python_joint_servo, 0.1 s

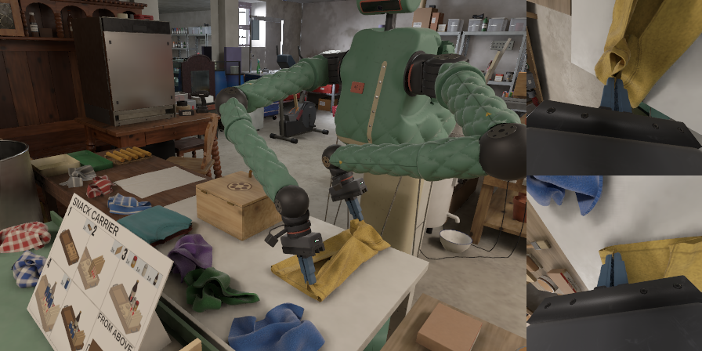R joints 80 4 -108 80 -92 48 -106, 733 289 47, -1 38 -92, 4 -92 -38, 3. L joints 77 42 -114 136 69 -103 111, 425 208 98, -9 48 -87, 17 -86 -49, 3. Torso joints 786. Camera 1326 797 616, -60 -72 -35, -77 64 2
right.servo_j([1.389, 0.066, -1.893, 1.393, -1.599, 0.830, -1.858])
right.gripper.move(0.003)
left.servo_j([1.349, 0.742, -1.984, 2.368, 1.205, -1.799, 1.930])
left.gripper.move(0.003)
torso.move(0.786)

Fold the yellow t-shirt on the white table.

right.servo_j([1.362, 0.092, -1.882, 1.401, -1.600, 0.788, -1.886])
right.gripper.move(0.000)
left.servo_j([1.312, 0.697, -1.980, 2.318, 1.210, -1.788, 1.967])
left.gripper.move(0.000)
